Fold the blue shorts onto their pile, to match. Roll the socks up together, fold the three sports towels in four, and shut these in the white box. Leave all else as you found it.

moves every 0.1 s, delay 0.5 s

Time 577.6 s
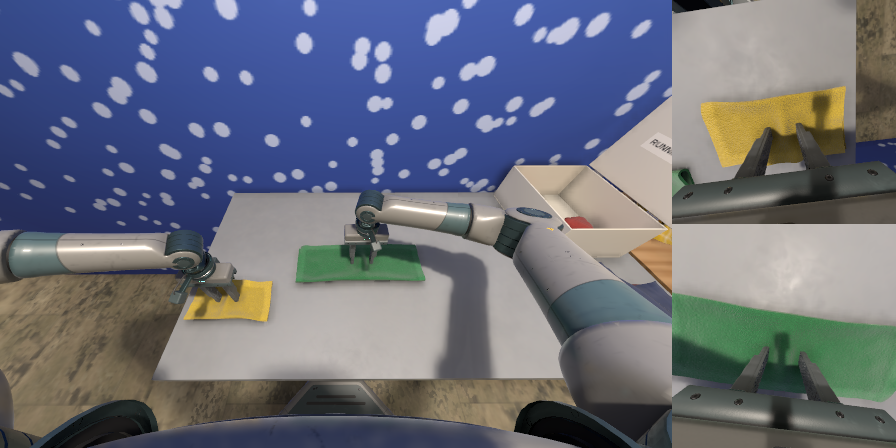C549 R523672357500600500400500499057e601595326 L416672324500600500400500498044e347567289 E500549

hold
hold
hold
R501502499500500500492 L501502499499500500493
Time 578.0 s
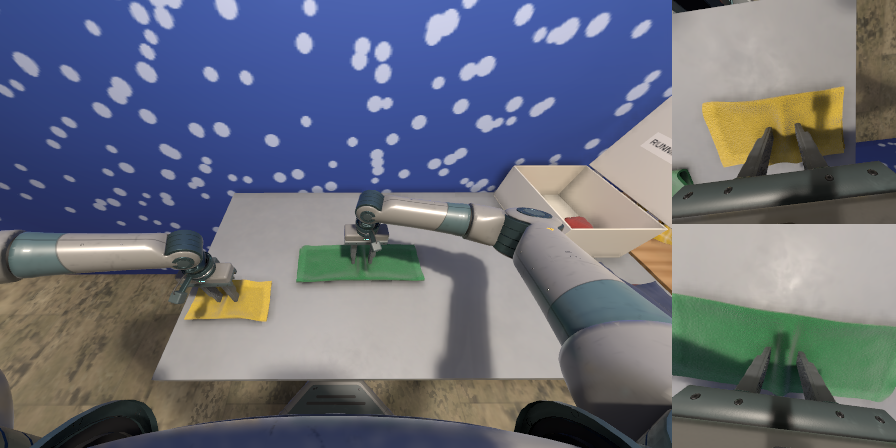C549 R523672357500600500400500499047e601595326 L416672324500600500400500498040e347567289 E500549

hold
hold
hold
R501501499499500500492 L500502498500500501493
hold
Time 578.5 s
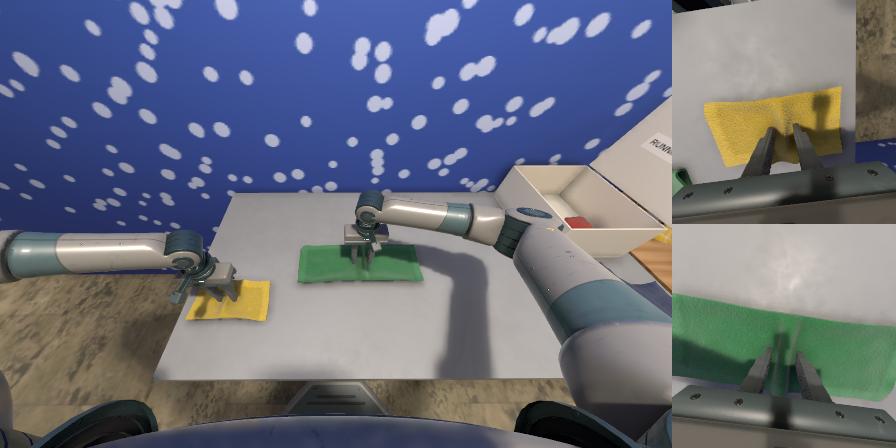C549 R522672357500600500400500499035e601595325 L416672324500600501400500498028e347567289 E500549

hold
L500502499500500500500
R501502498500500500492 L500502499500500500493
hold
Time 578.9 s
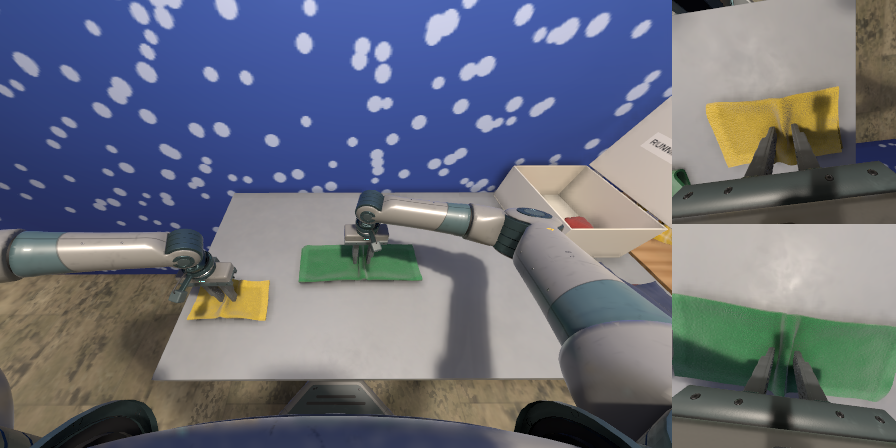C549 R522672357500600500400500499028e601595326 L416672324500600500400500498022e348567289 E500549

R501502499500500500490 L500502499500500500491
R501502499500500500490 L500502498500500500491
R501501499500500500493
hold
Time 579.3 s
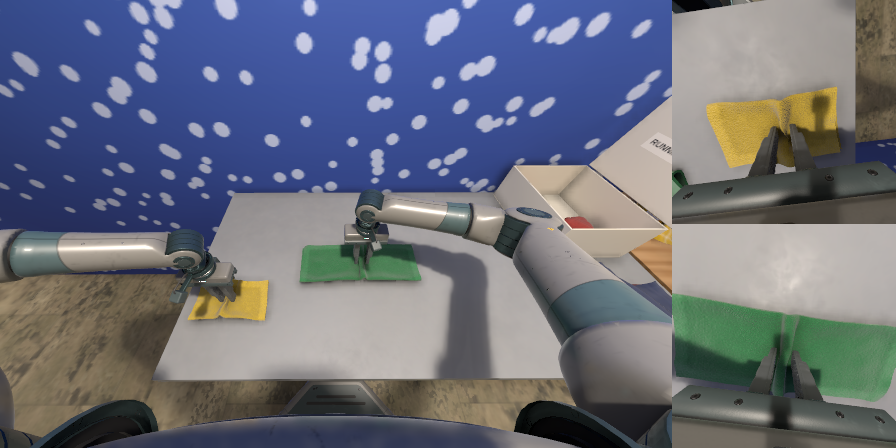C549 R522672357500600500400500499020e601595326 L416672324500600500400500498017e348567289 E500549

L500502499500500500495
hold
R501502499500500500494 L500502499500500500495
L500502498500500500495
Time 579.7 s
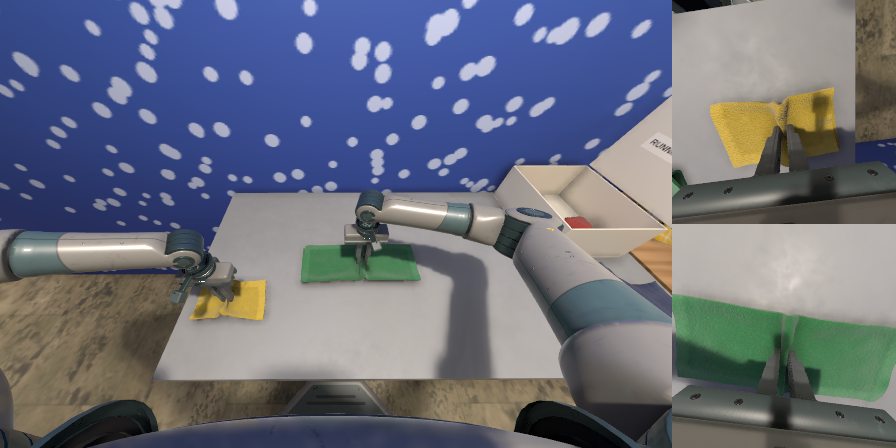C549 R522672357499600500400499499014e601595325 L416672324500600500400500498011e347567289 E500549

hold
hold
hold
hold
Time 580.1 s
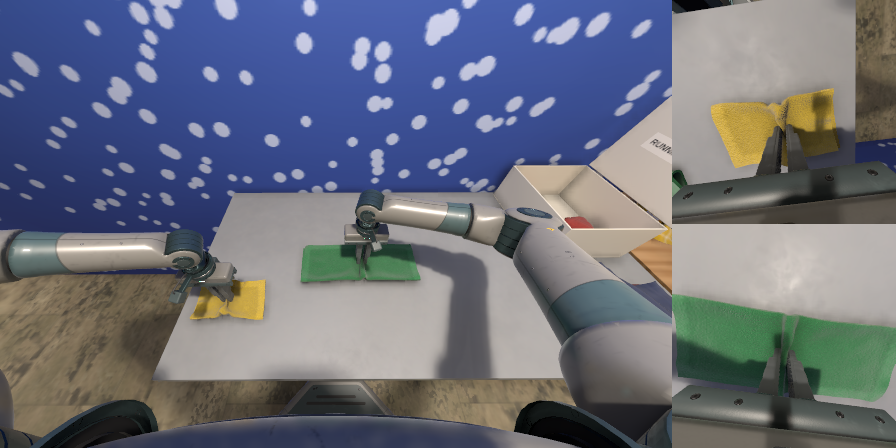C549 R522672357500600500400500499012e601595325 L416672324500600500400500498008e347567289 E500549

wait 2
R501497499 L500500498
R501493499 L500497498
R501488499 L500493499
R500485498 L501490499
R500482498 L501487499
R501481499 L501486499
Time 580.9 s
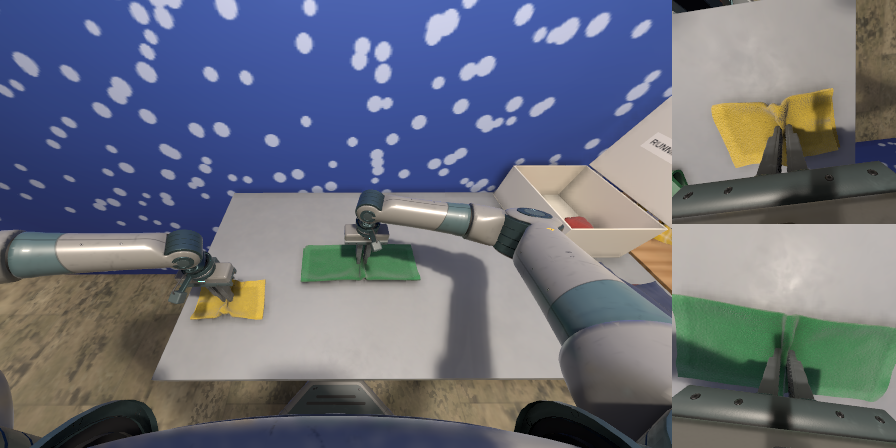C549 R523671357500600500400500499012e601595325 L416672323500600500400500498008e347567289 E500549

R501479500 L501485499
R501478499 L501485499e500492501
R501478499 L501484499e500491501
R502478499 L501484499
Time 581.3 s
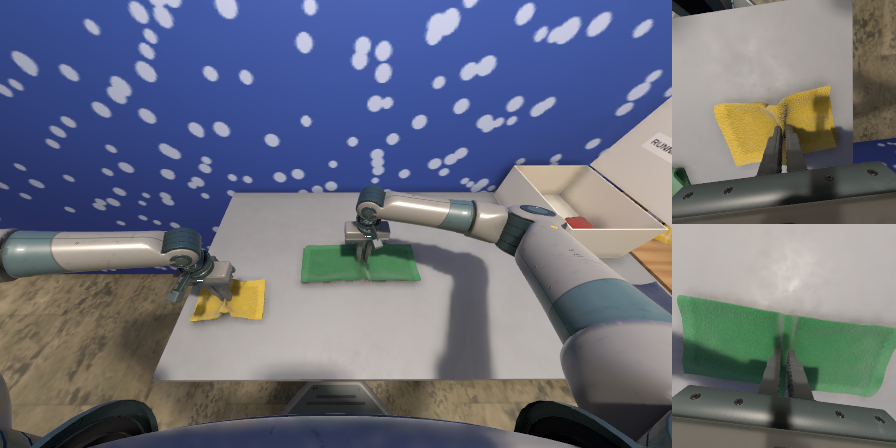C549 R523667356500600500400500499012e602593326 L416669323500600500400500498007e347566288 E500549

R501477499 L501484499
R501476499 L501483499
R502475500 L501482500
R503473500 L501481500
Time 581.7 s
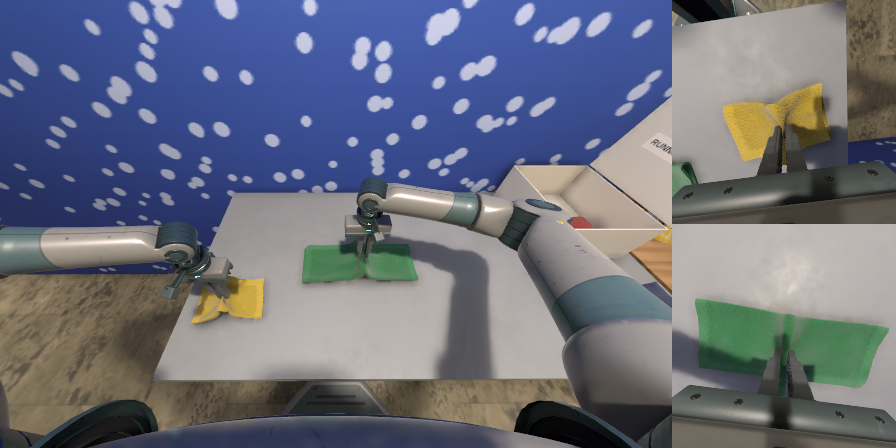C549 R523660356500600500400500499012e603589327 L416664323500600500400500498007e346563287 E500549

R503472500e501482505 L501480500
R504471501 L502480500
R504470501 L502479501
R505469501 L502478501
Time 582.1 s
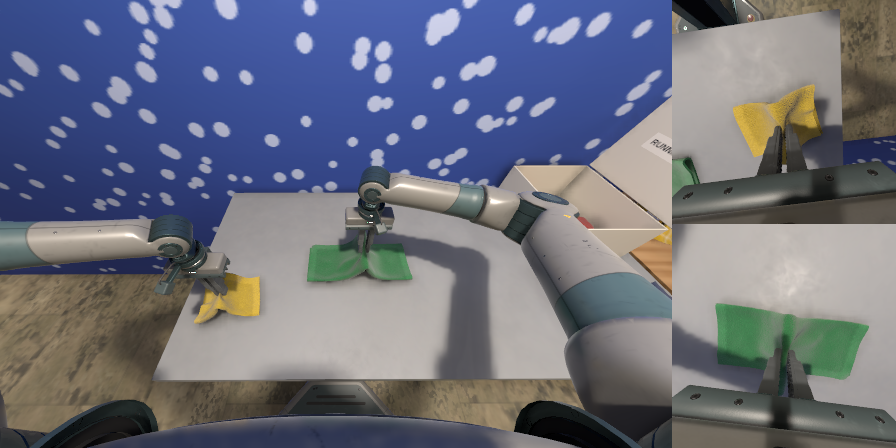C549 R523651356500600500400500499012e603585328 L416658323500600500400500498007e345561286 E500549

R505468502 L502478501
R505468502 L502478501
R506468502 L502478502
R506469502 L502478502
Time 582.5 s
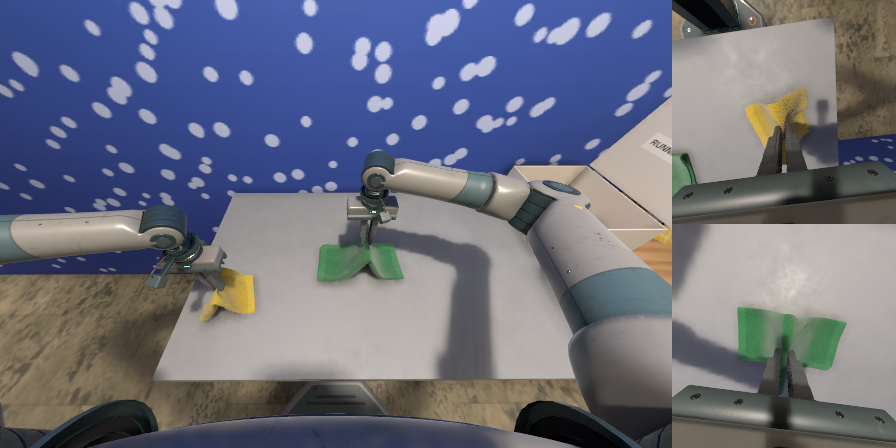C549 R524642357499600500400499499012e605579329 L416651324500600500400500498007e345558285 E500549

R507469503 L502479502
R507471503 L503480503500501500500
R507471503e502491501 L506480507500506500500e505489510
R508472504500499499500e505476501 L509481511500512500500
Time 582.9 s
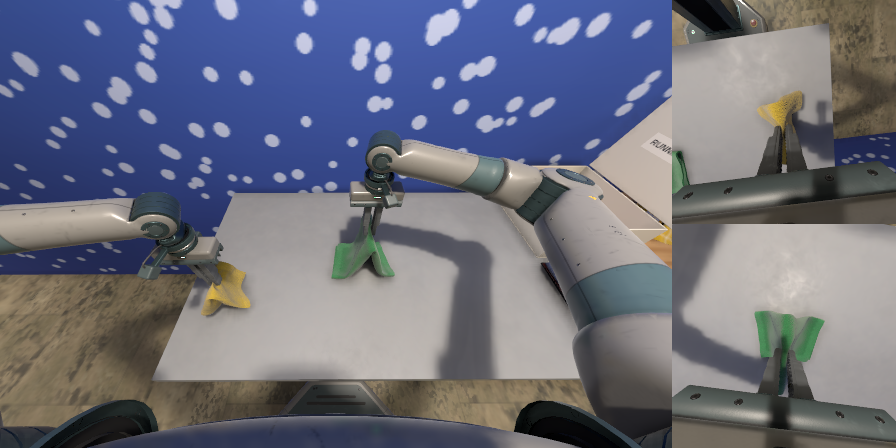C549 R525630358500600500400500499012e606573330 L416644324500600500400500498007e344555284 E500549

R513474507500494499500e507467500 L512481514500517501500
R517475511500488500500e512467497 L513481515500518501500
R520477513500484500500 L512481515500518500500
R521477513500482500500 L512481514500518500500
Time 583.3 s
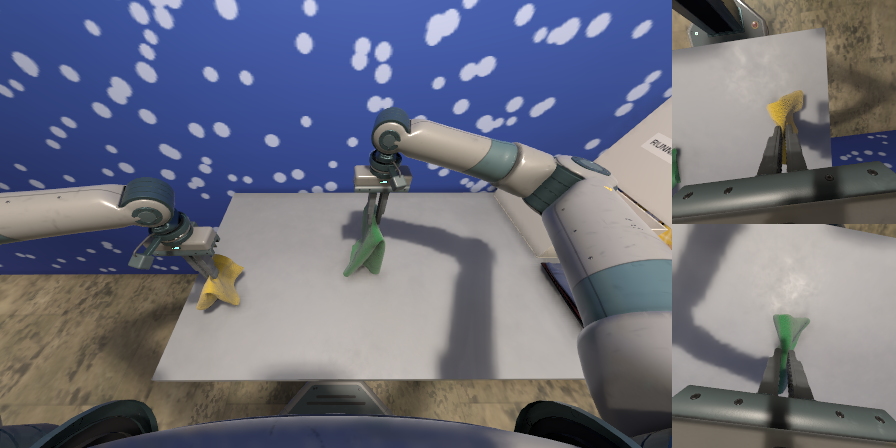C549 R527620359499600500400499499012e607567331 L417636326500600500400500500007e345552285 E500549

R520476514500482500500 L512481515500518500500
R520476513500482500500 L512481515500519500500
R520476514501483500500e508480495 L512481515500518500500
R521477514501483500500e509475494 L512481515501518500500
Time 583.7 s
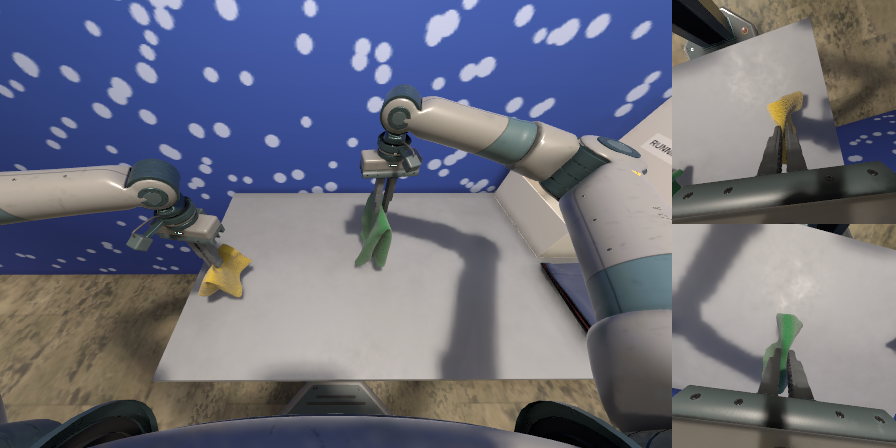C549 R533610364500600500401500484012e610557330 L422629332500600500403500524007e348548291 E500549

R521476514501482500500e507478495 L512482514501518500500
R520476514500482500500e505483496 L512481515501519500500
R520476514500482500500 L512481515500519500500
R520477514500482499500e502483497 L512482515500518500500
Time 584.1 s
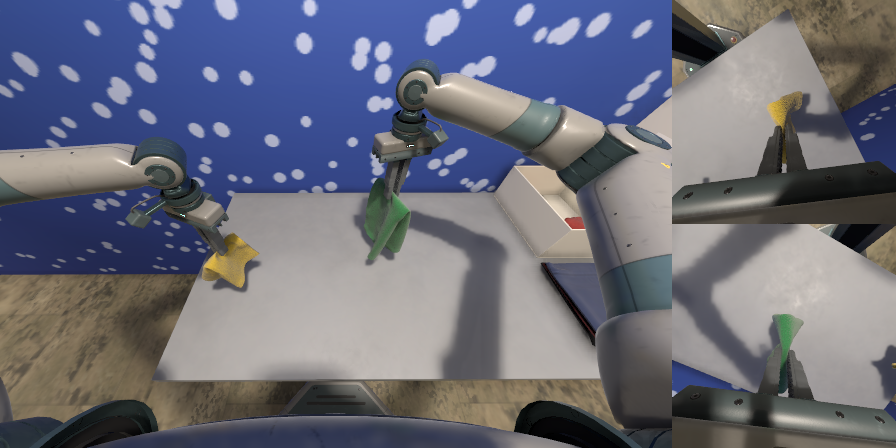C549 R540603368500600500406500465012e613552328 L425623337500600500410500543007e352545296 E500549

R520477514501482499500e502479496 L513484514501517501500
R520477513501482499500e502480496 L513485513502516501500
R520480513502483499500e503488496 L513486513503516501500
R520484512503483499500e503493497 L514487513503516501500
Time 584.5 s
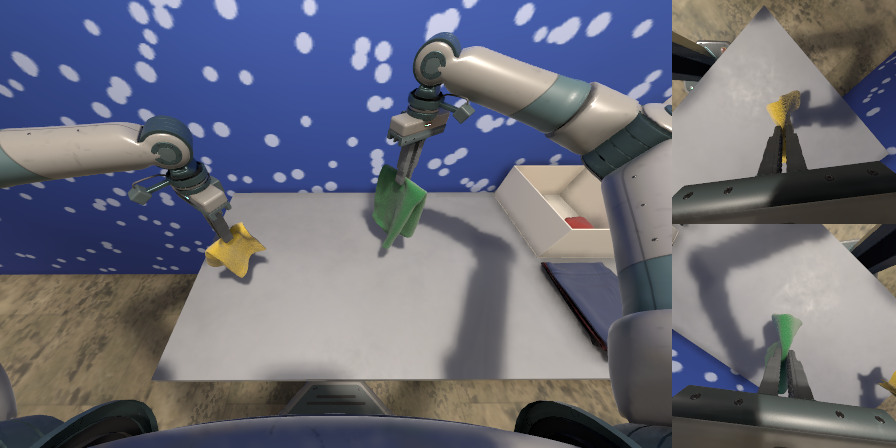C549 R547594374499600500416499445012e616544327 L429617343500600500422500563007e355542301 E500549

R519487512504483499500e504496497 L514487513503516501500
R519488512504482498500e505497496 L514487513503516501500
R519489512504482498500e504497497 L514487513503515501500
R519488511504482498500e505498496 L514488512503516501500
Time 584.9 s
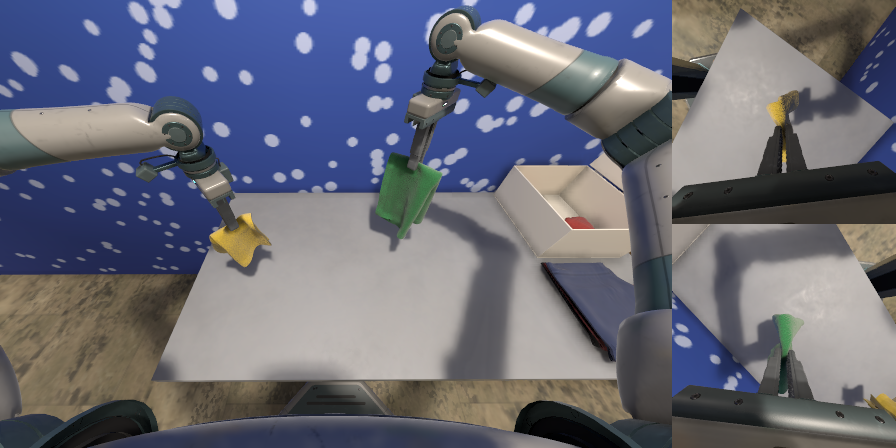C549 R554587379500600501431501428012e617538325 L434611348499600502437498577007e360539306 E500549

R519488512504482498500e504495496 L514487513503516501500
R519488512504482498500e504496496 L514487513503516501500
R519488512504483498500 L514486513503515502500
R518488511504483499500 L514487512503515502500
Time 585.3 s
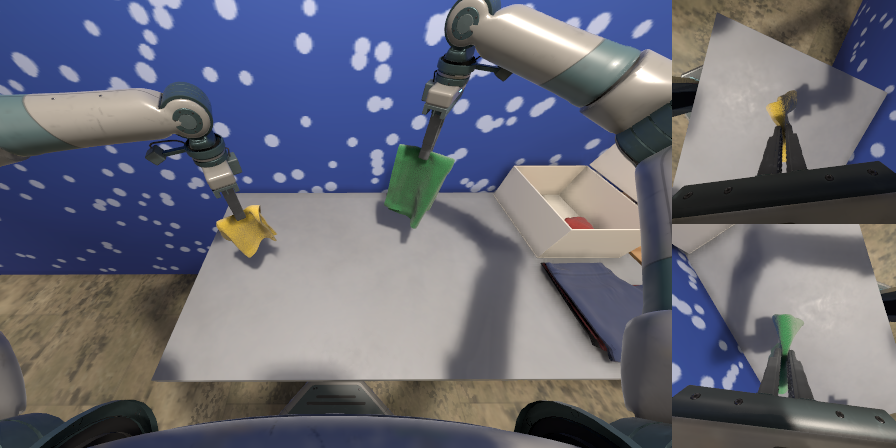C549 R561582384502600506451506413012e619536323 L439607354499600506455495589007e364536310 E500549

R518488511504483499500 L514487512503516501500
R518488511504482498500 L514487512503516501500
R518488512504482498500 L513487513503516501500
R517488511504483498500 L513488512503515501500
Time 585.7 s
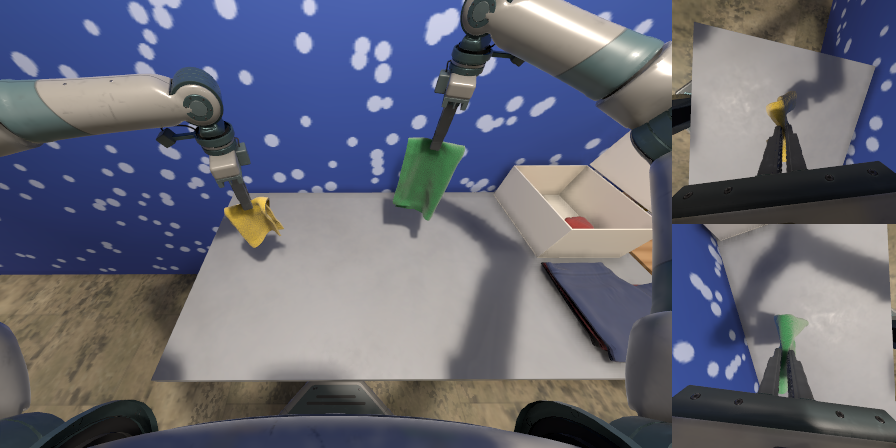C549 R567578389502599510469510405012e621534321 L444603358499600509471491595007e369534314 E500549

R512492507503489499500 L509491508
R506495503 L504495503502505500500e505496503
hold
hold
